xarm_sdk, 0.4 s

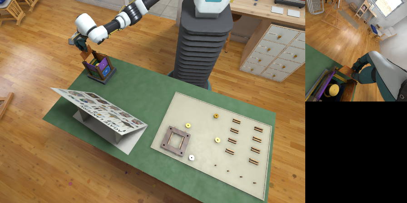R 352 -717 204, -7 -1 -100, -35 -94 4, 0, tips 15 40 125, 24 55 126, 7 55 125, -10 43 56, -22 42 51. Base. Camera 983 -213 823, -46 -9 -88, -12 99 -4
arm.set_servo_cartesian([352.3, -716.6, 204.5, 177.8, 3.5, -20.7])
arm.set_gripper_position(3)
arm.move_thumb(14.7, 39.9, 125.0)
arm.move_index(23.8, 55.2, 125.6)
arm.move_middle(7.2, 55.2, 125.5)
arm.move_ring(-9.9, 42.9, 56.0)
arm.move_little(-21.8, 41.7, 50.9)
base.move(0.0, 0.0, 0.0)

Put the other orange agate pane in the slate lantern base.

arm.set_servo_cartesian([353.2, -716.7, 200.9, 177.8, 3.5, -20.7])
arm.set_gripper_position(0)
arm.move_thumb(15.8, 53.7, 120.1)
arm.move_index(22.2, 49.5, 123.0)
arm.move_middle(6.2, 47.6, 121.7)
arm.move_ring(-10.0, 43.1, 55.9)
arm.move_little(-21.4, 41.7, 50.8)
